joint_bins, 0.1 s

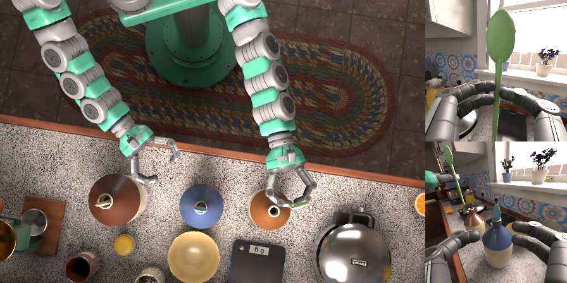R joints 13 3 18 29 85 9 -45, 723 -255 281, 89 41 -21, 42 -91 -1, 47, tips 0 -33 129, 12 31 131, -12 31 131. L joints 30 6 -35 15 21 -4 134, 900 22 364, 99 -12 4, -12 -99 0, 4, tips 0 13 130, 12 -8 130, -12 -8 130. Camera 791 -151 1384, -10 3 -99, 31 95 0

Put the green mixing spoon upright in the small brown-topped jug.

128 128 128 128 128 128 128 95 128 128 128 128 128 128 128 128 128 128 130 129 126 151 130 100 0 128 128 128 128 128 128 128 128 128
